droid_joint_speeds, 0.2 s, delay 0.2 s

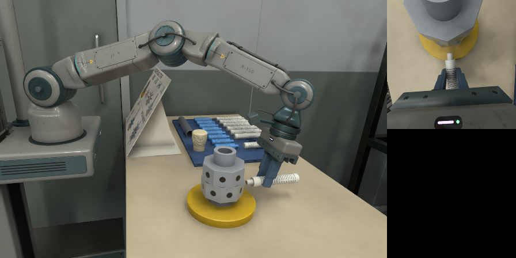R joints 17 65 -31 52 20 80 140, 603 -340 63, -24 1 -97, 1 100 0, 22. Torso joints 554. Base. Camera 273 -850 391, 25 91 -33, 97 -25 4

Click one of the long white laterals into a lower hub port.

[-0.02, -0.07, -0.01, 0.17, -0.01, -0.08, -0.04, 1.00, 0.000, 0.000, 0.000, 0.00]
